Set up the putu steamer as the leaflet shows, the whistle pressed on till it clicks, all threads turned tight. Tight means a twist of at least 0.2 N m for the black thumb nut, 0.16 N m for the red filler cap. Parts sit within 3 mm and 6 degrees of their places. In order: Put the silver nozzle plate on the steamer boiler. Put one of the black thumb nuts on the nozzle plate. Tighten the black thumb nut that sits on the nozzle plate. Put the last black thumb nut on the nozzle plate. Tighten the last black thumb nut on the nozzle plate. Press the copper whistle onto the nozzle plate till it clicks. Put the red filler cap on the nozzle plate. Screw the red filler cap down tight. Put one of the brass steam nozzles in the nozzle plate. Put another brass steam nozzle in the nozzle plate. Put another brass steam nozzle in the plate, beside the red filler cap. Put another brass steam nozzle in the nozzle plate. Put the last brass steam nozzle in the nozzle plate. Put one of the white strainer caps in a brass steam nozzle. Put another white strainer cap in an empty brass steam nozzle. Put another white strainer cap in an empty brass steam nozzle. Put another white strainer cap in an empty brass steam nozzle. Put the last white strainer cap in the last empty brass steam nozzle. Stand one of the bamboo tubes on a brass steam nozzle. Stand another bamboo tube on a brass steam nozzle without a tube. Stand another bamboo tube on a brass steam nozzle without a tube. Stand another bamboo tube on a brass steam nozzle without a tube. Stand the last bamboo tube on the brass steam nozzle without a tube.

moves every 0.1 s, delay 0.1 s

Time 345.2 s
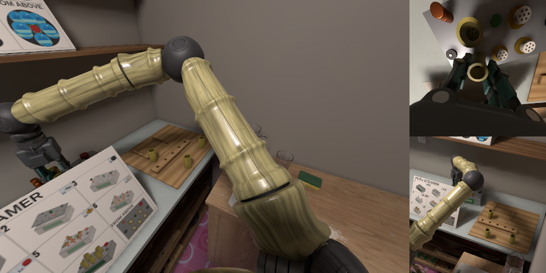C534 R374603342500600500580500560035e487515365

R500500500
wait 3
R500500500500500500510
hold
hold
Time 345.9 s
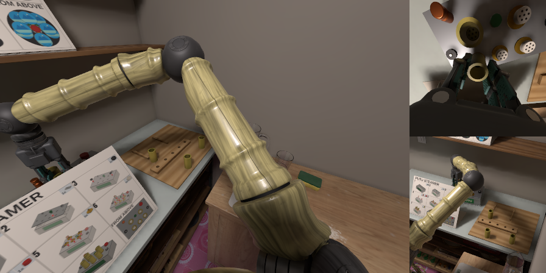C534 R374603341500600500580500560044e487515365

hold
hold
hold
R500494499
R500489499
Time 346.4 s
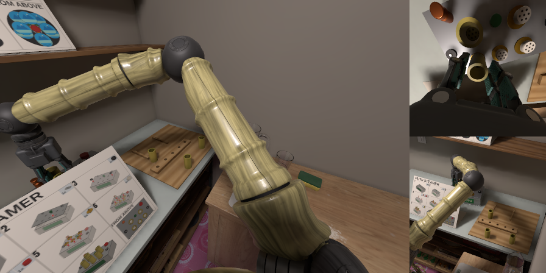C534 R374603341500600500580500560045e487515365

R500484499
R501482501500500499508
R506480507e510495502
R513481515500500500500
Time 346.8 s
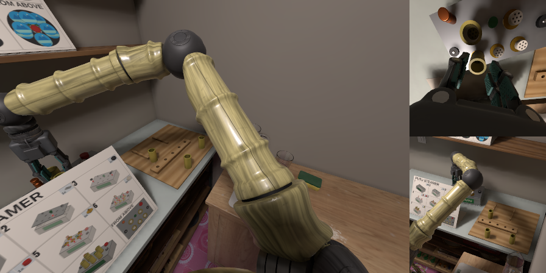C534 R374596342500600500580500560051e488512363

R525488526
R533496534e536500517
R536500537e538505519
R536500538e539504517
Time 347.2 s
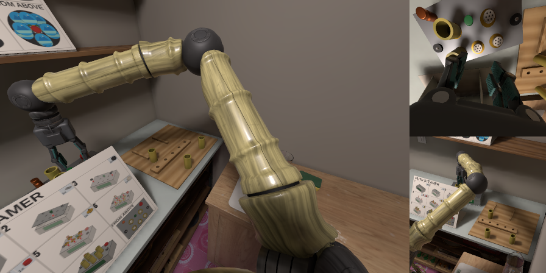C534 R388592356500600500580500560053e504511370

R535499537e538504514
R535500536e537505513
R536502537e537506512
R536504537e536506511
